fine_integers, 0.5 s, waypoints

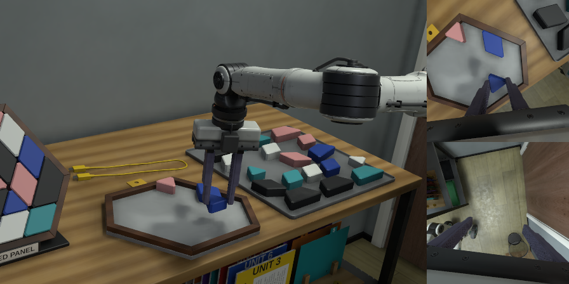R 483 -473 226, 0 0 -100, 0 -100 0, 128. L 226 589 68, 0 0 -100, -20 -98 0, 40. Base. Camera -821 1101 692, 83 -39 -39, -37 -92 11
48325,-47305,22591,-31412,10,-4,12800,22556,58900,6840,31223,-3219,-72,3981,0,0,0

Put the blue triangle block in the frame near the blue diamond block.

48335,-47305,22594,-31416,8,-4,12800,22575,58880,5843,31241,-3167,-28,28,-17,4,2
